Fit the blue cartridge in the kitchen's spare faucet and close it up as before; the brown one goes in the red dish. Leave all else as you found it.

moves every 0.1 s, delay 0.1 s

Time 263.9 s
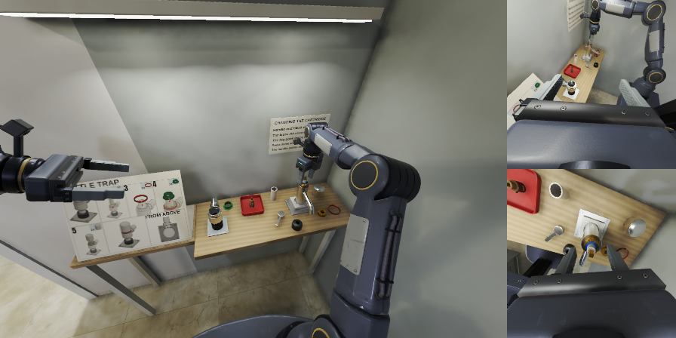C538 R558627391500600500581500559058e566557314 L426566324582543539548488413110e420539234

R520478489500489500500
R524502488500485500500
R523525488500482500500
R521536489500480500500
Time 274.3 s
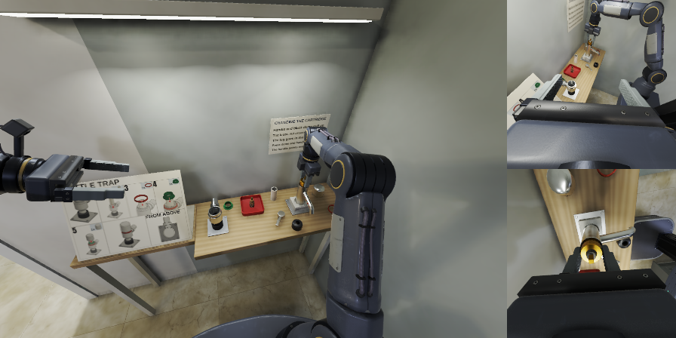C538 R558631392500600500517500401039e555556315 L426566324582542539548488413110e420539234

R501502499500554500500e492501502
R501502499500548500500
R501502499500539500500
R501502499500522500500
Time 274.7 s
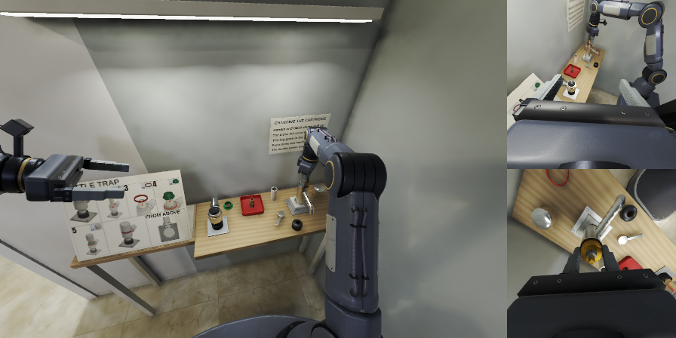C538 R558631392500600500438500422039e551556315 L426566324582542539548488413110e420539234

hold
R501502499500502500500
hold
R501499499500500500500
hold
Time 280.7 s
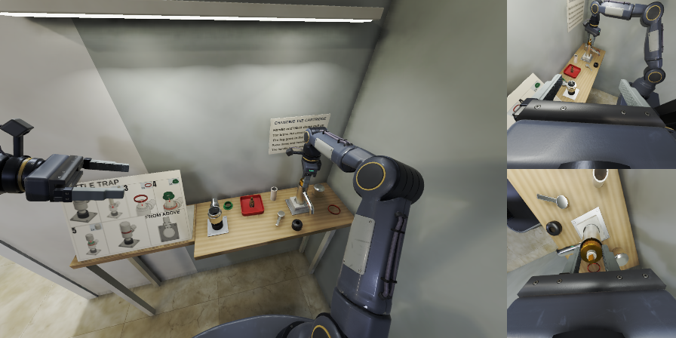C538 R558631392500600500513500599039e569559315 L426566324582543539548488413110e420539234

R500499499500557500500
R501499499500556500500
R501499500500556500500
R501499500500557500500
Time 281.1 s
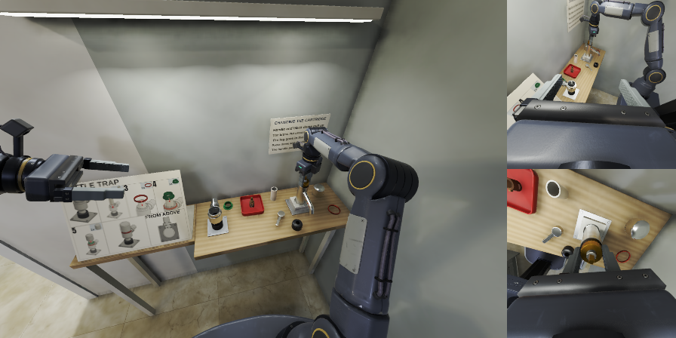C538 R558631392500600500586500551039e565558315 L426566324582543539548488413110e420539234

R501499500500556500500
R501499500500557500500
R501499500500557500500
R501499500500556500500
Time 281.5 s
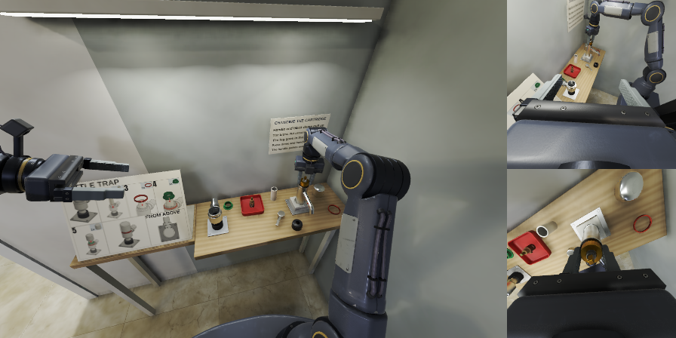C538 R558632392500600500596500473039e561557315 L426566324582543539548488413110e420539234

R501499499500556500500
R501499499500555500500
R501499499500555500500
R501499499500557500500e492500501
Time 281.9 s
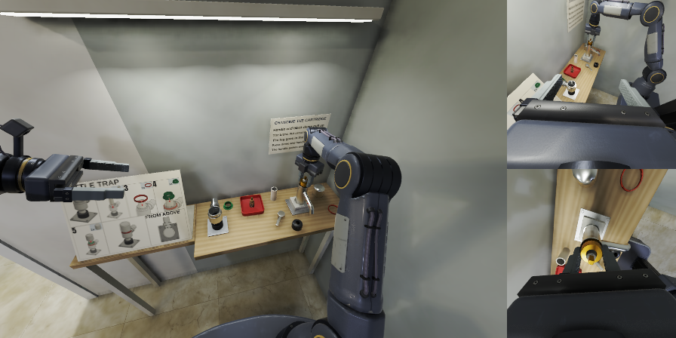C538 R558632391500600500547500412039e557556315 L426566324582543539548488413110e420539234

R501499499500556500500
R501499499500557500500
R501499499500556500500
R501499499500549500500
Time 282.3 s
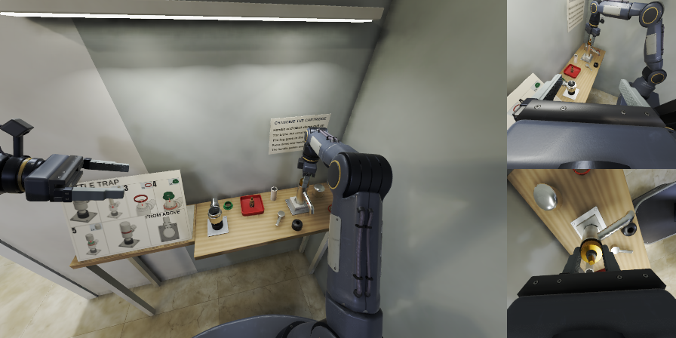C538 R558632392499600500469500405039e553556315 L426566324582543539548488413110e420539234

R501499499500540500500
R501499499500525500500
R501499499500510500500
hold
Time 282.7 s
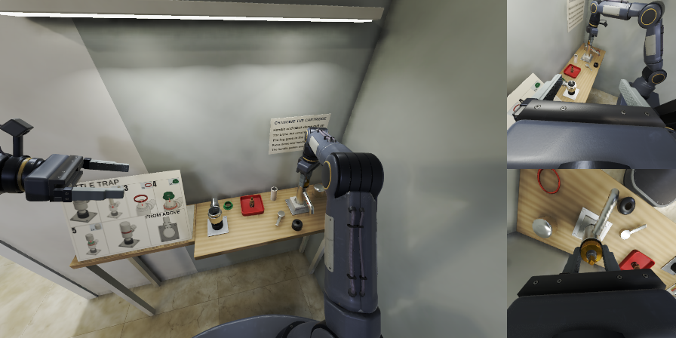C538 R558632392500600500429500430039e550556315 L426566324582543539548488413110e420539234

hold
R501499499500500500510
R501499499500500500509
hold
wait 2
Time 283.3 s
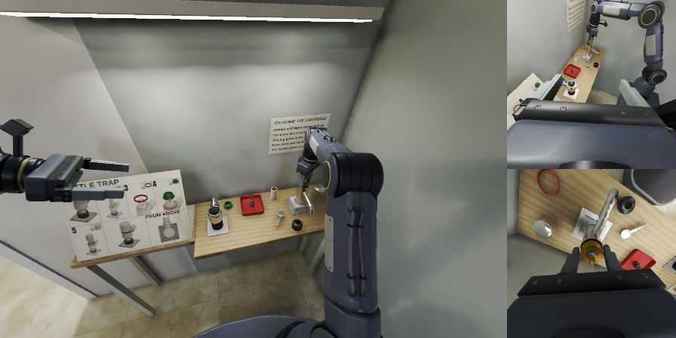C538 R558632392500600500428500430044e550556315 L426566324582542539548488413110e420539234

hold
R500499499500495500500
R500499499500482500500
R500499499500468500500
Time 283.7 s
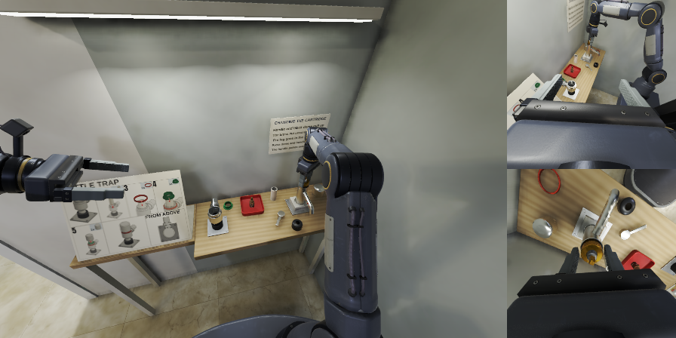C538 R558631392500600500432500427048e550556315 L426566324582543539548488413110e420539234

R500500499500455500500
R500500499500447500500
R500499499500445500500
R500499499500444500500
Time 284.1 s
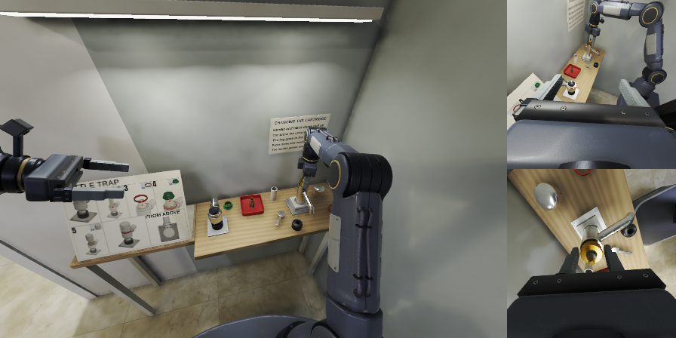C538 R558632392500600500491500400048e553556315 L426566324582542539548488413110e420539234

R501499499500443500500
R501499499500444500500
R500499499500444500500
R500500499500444500500
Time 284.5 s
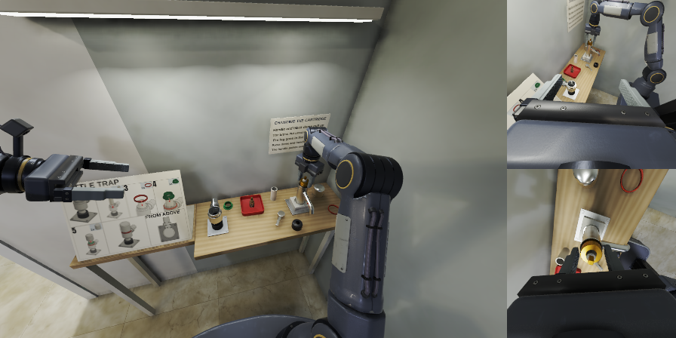C538 R558631392500600500558500418048e558556315 L426566324582543539548488413110e420539234

R500500499500443500500
R501499499500443500500
R500499499500443500500
R500499499500444500500
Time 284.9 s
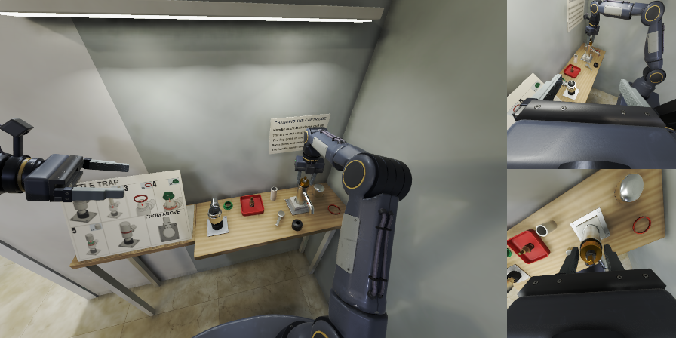C538 R558631392500600500600500495048e562557315 L426566324582543539548488413110e420539234

R500500499500444500500
R501499499500445500500
R500499499500444500500
R500499499500444500500
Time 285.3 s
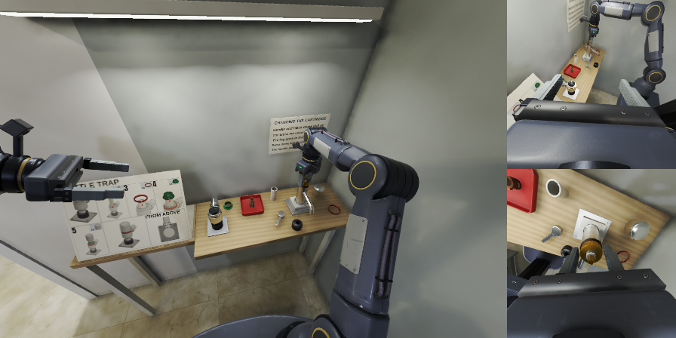C538 R558632392500600500573500569048e566558315 L426566324582543539548488413110e420539234

R500500499500444500500
R501500499500444500500
R500499499500445500500
R500499499500445500500
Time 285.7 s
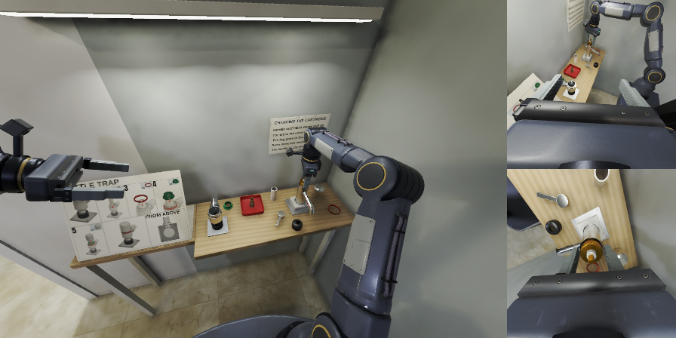C538 R558632392500600500500500600048e570560315 L426566324582543539548488413110e420539234

R500499499500444500500
R500499499500447500500
R500499499500455500500
R500500499500468500500
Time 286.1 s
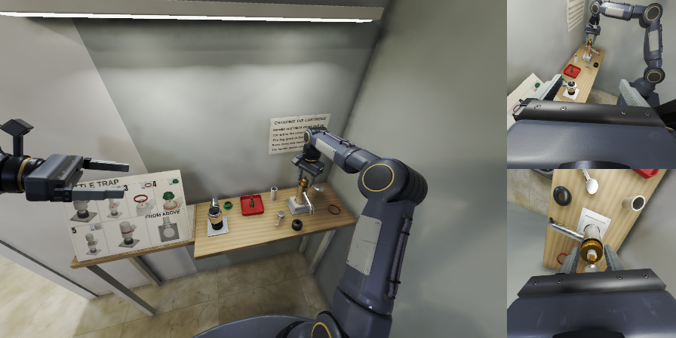C538 R558631392500600500431500572048e573561315 L426566324582543539548488413110e420539234

R500500499500483500500
hold
hold
R500499499500501500460
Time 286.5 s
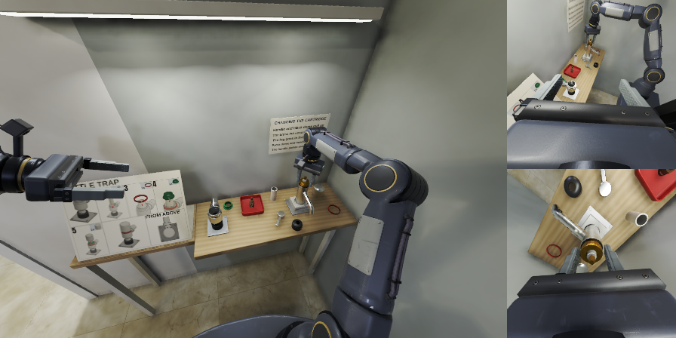C538 R558632392500600500417500555048e574562316 L426566324582543539548488413110e420539234

R500499499500500500460
R500499499500500500460
hold
R501499499501500500460
hold
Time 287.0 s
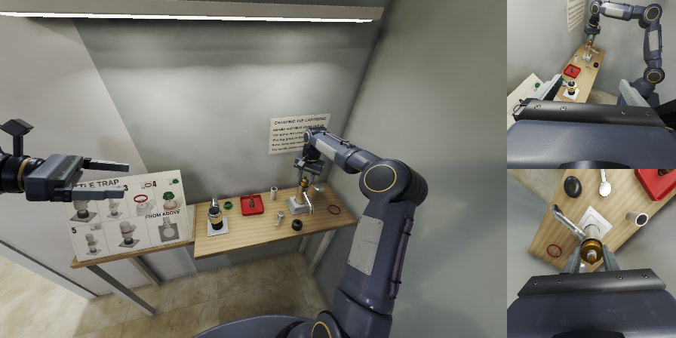C538 R558632392500600500417500556039e574562316 L426566324582543539548488413110e420539234

R501499499500501500500
R501499499500511501500
R500499499500525501500
R501500499500539500500
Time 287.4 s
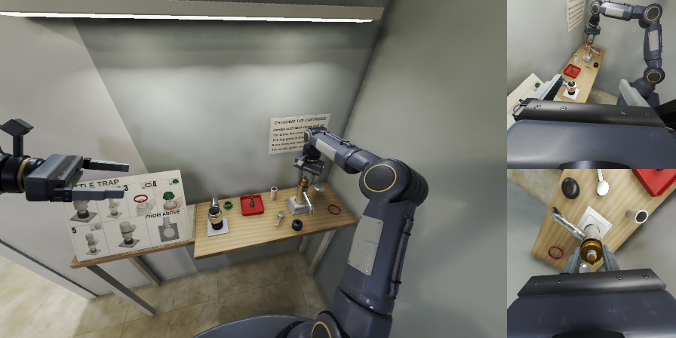C538 R558632392500600500423500564038e574562315 L426566324582543539548488413110e420539234

R501500499501549500500
R501500499501555500500
R501500499501557500500
R501500499501556500500
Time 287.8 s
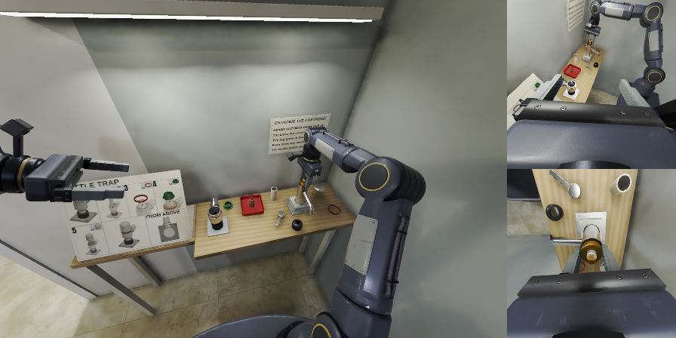C538 R558632392500600500483500599038e571560315 L426566324582543539548488413110e420539234

R501500499501556500500
R501500499501556500500
R501500499500556499500
R501500499500557499500
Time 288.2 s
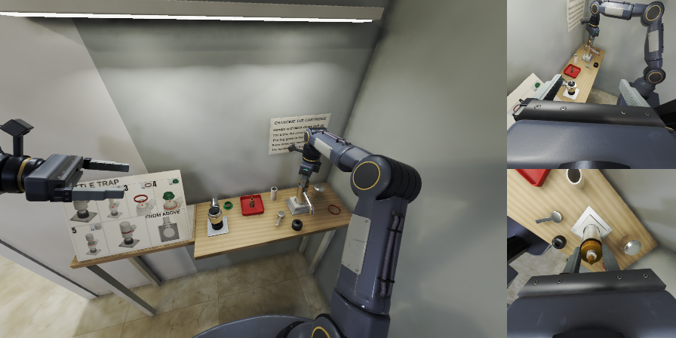C538 R558632392500600500559500581038e567559315 L426566324582543539548488413110e420539234

R501500499500556499500
R501500499500556499500e494499501
R501500499500557499500
R501500499500556499500
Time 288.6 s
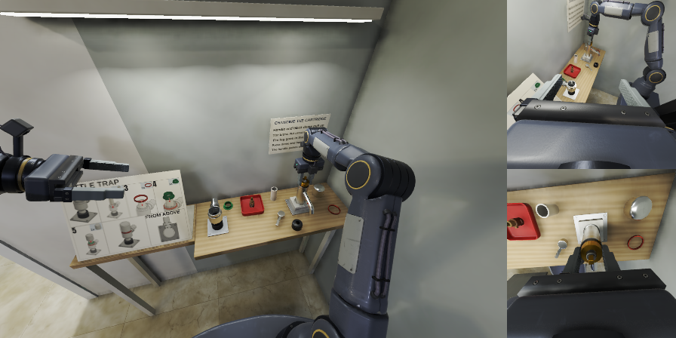C538 R558632392500600500599500512038e564558315 L426566324582543539548488413110e420539234

R501500499500555499500
R501500499500555499500
R501500499500556499500
R501500499500556499500
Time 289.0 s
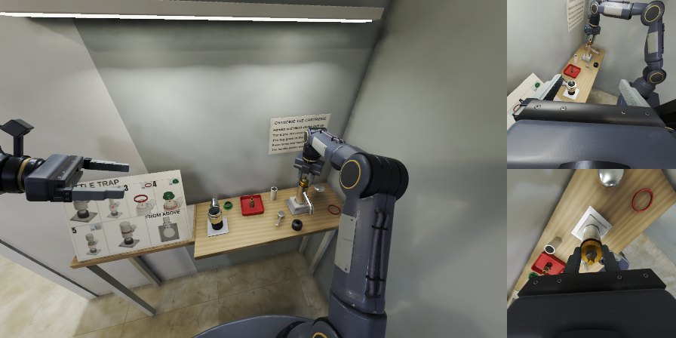C538 R558632392500600500578500437038e560557315 L426566324582543539548488413110e420539234

R501500499500556499500
R501500499500556499500
R501500499500556500500
R501500499500557500500
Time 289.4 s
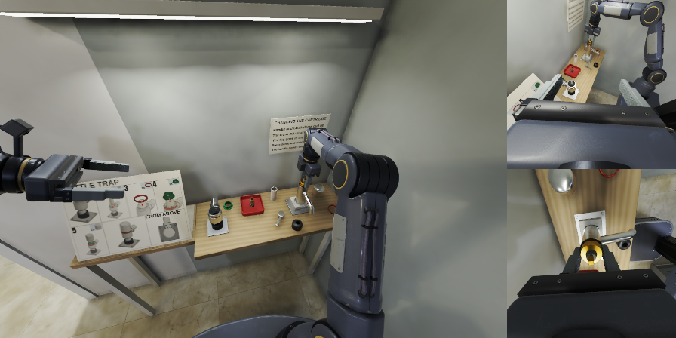C538 R558632392500600500509500400038e556556315 L426566324582543539548488413110e420539234

R501500499500555500500
R501500499500549500500
R501500499500541500500
R501499499500525500500
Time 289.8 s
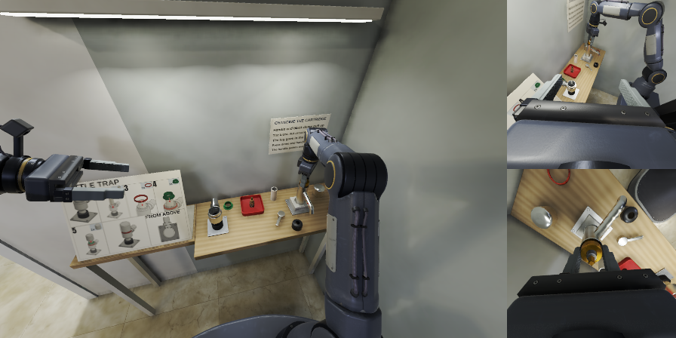C538 R558632392500600500440500420038e551556315 L426566324582542539548488413110e420539234

R501499499500510500500
hold
hold
R501499499500500500510
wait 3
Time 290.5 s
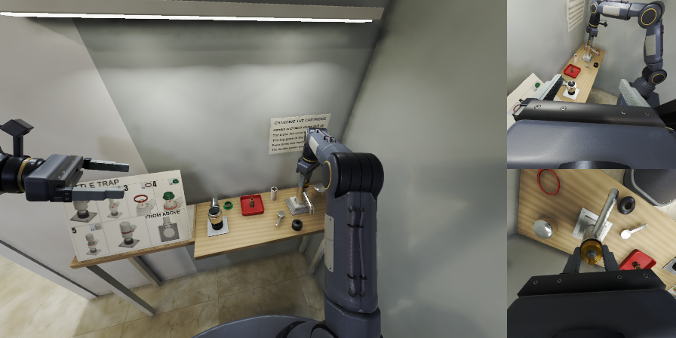C538 R558632392500600500428500430038e550556315 L426566324582542539548488413110e420539234

hold
hold
R500500499500495500500
R500500499500483500500
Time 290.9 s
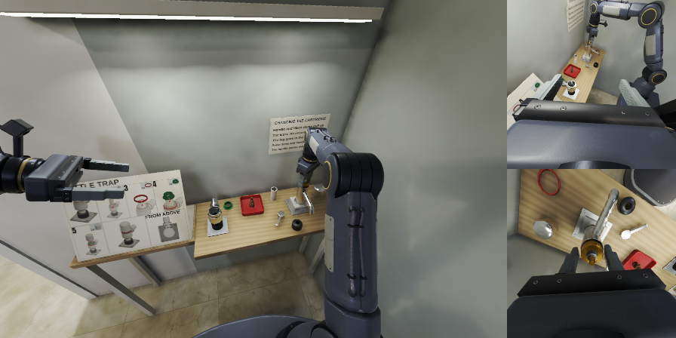C538 R558632392500600500428500430048e550556315 L426566324582543539548488413110e420539234

R500500499500468500500
R500499499500455500500
R500499499500447500500
R500499499500445500500
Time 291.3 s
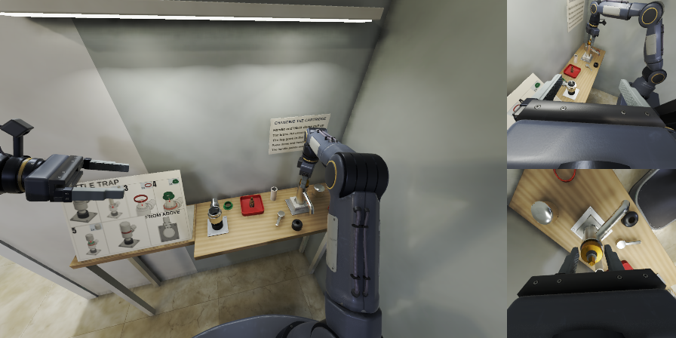C538 R558632392500600500463500407048e552556315 L426566324582542539548488413110e420539234

R500499499500444500500
R500499499500444500500
R500500499500445500500
R500500499500444500500
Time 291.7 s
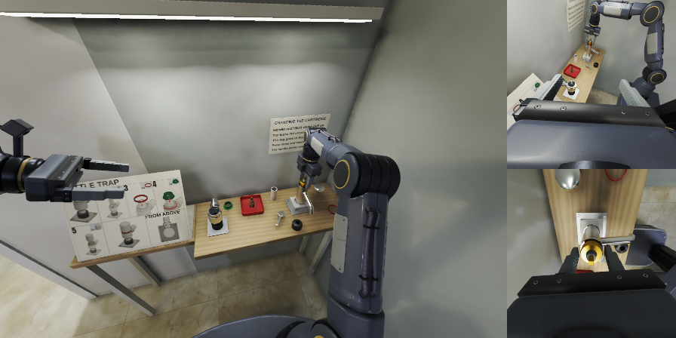C538 R558632392500600500540500409048e557556315 L426566324582542539548488413110e420539234

R501499499500444500500
R501499499500444500500
R500499499500444500500
R500500499500444500500
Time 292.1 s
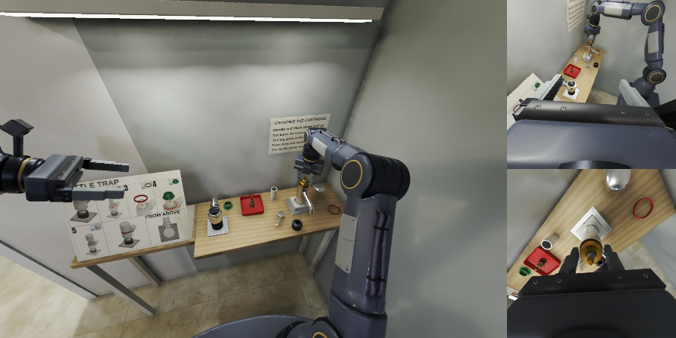C538 R558632392500600500594500465048e561557315 L426566324582543539548488413110e420539234

R500499499500444500500
R500499499500445500500
R500499499500444500500
R500499499500445500500
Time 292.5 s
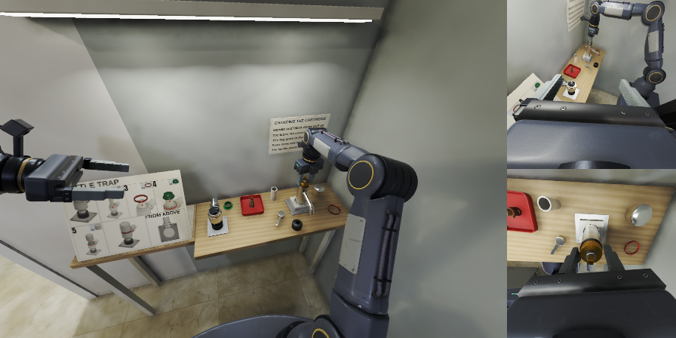C538 R558632392500600500590500544048e565558315 L426566324582543539548488413110e420539234

R500500499500443500500
R501500499500443500500
R500499499500444500500
R500499500501445500500
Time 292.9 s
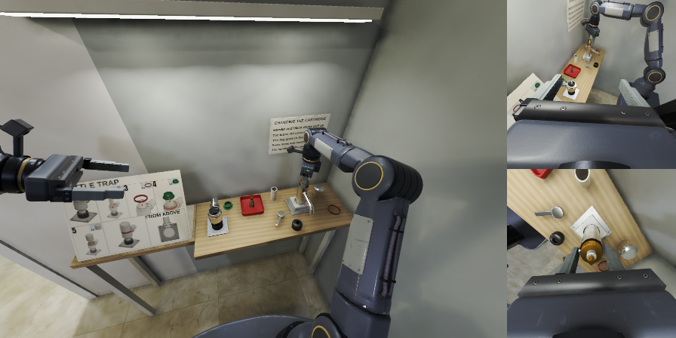C538 R558632391500600500530500595048e569559315 L426566324582543539548488413110e420539234

R500499499501443500500
R501500499500444500500
R500499499500446500500
R500499499500456500500
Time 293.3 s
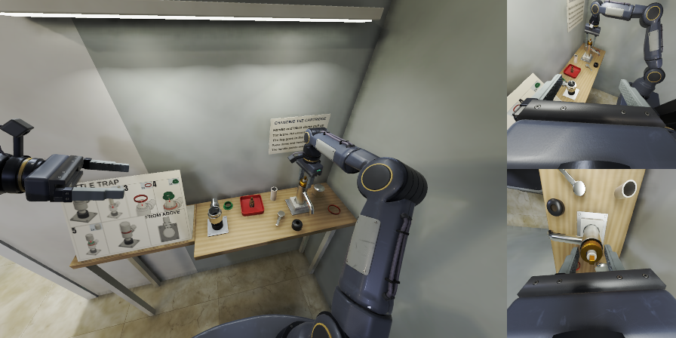C538 R558632392500600500461500592048e573561315 L426566324582543539548488413110e420539234

R500499499500467500500
R500500499500483500500
hold
hold
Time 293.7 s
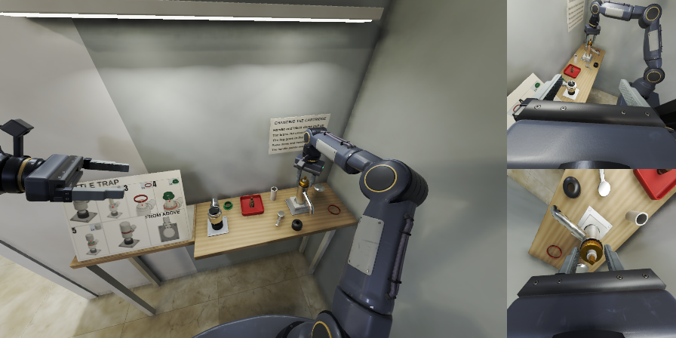C538 R558632392500600500418500557048e574562316 L426566324582543539548488413110e420539234

hold
R500499499500500500460
R500499499500500500460
R500499499500500500460
R500499499500500500460
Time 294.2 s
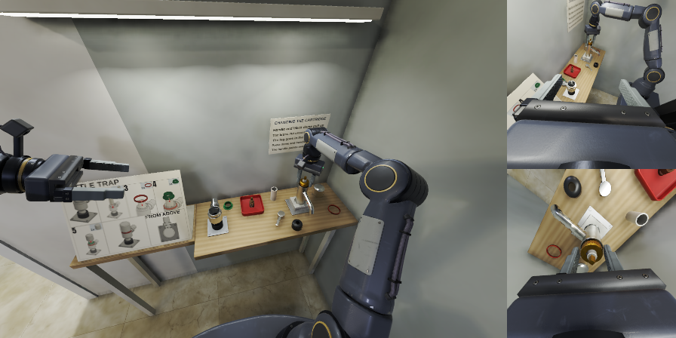C538 R558632392500600500417500556040e574562316 L426566324582543539548488413110e420539234

R500499499500500500490
R500499499500500500490
R500499499500505500490
R500499499500518500500
R500499499500532500500
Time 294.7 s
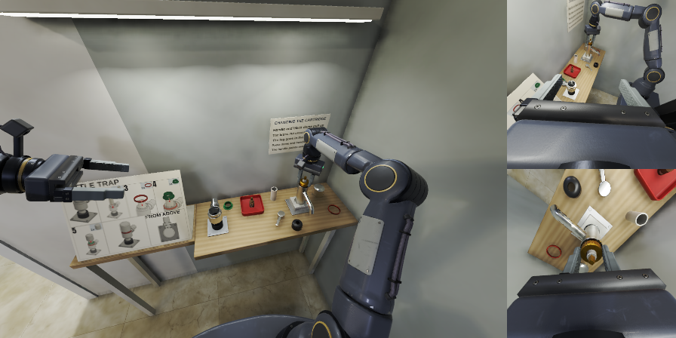C538 R558632392500600500417500556039e574562316 L426566324582543539548488413110e420539234

R500499499500545500500
R500499499500554500500
R500499499500558500500
R500499499500558500500
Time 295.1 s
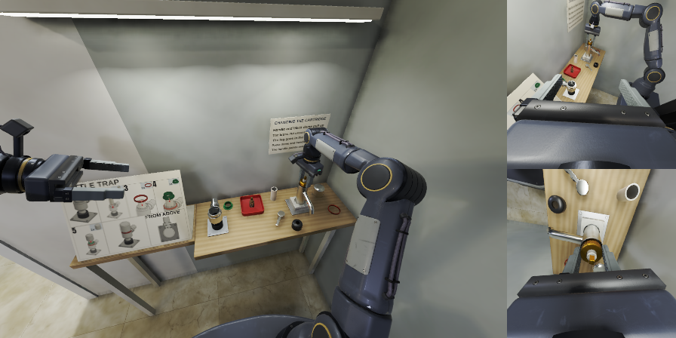C538 R558632392500600500455500589039e572561315 L426566324582543539548488413110e420539234

R500499499500558499500
R500499499500558499500
R500499499500557500500
R500499499500558500500
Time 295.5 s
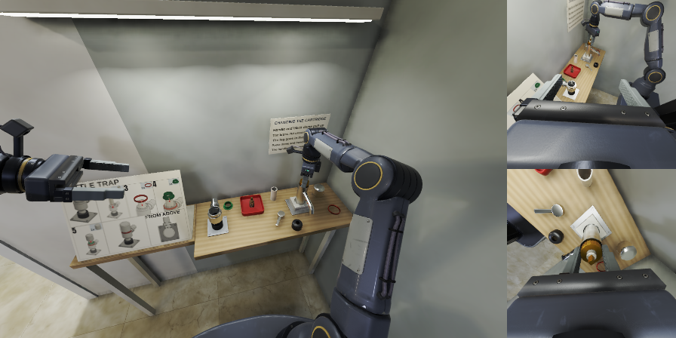C538 R558632392500600500535500593039e568559315 L426566324582543539548488413110e420539234

R500499500500558500500
R500499500500558500500
R500499500500558500500
R501499500500557500500
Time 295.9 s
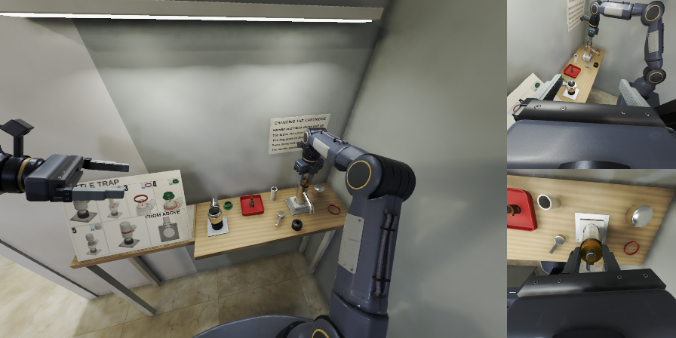C538 R558632392500600500593500537039e564558315 L426566324582543539548488413110e420539234

R501499500500558500500
R501499500500554500500
R501499500500545500500
R501499500500535500500e497501501
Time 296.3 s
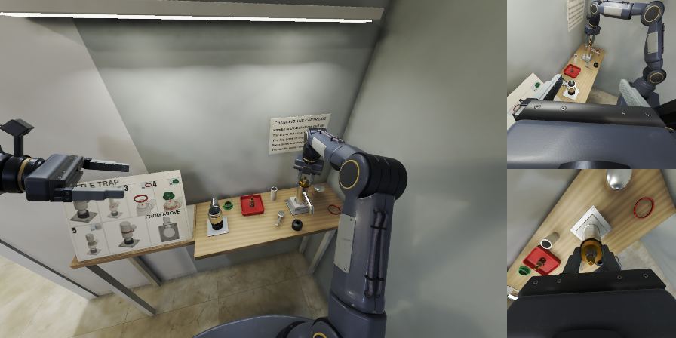C538 R558632391500600499586500449039e559557315 L426566324582543539548488413110e420539234

R501499500500527499500
R501499500500522499500
R501499499500520500500
R501499499500520500500
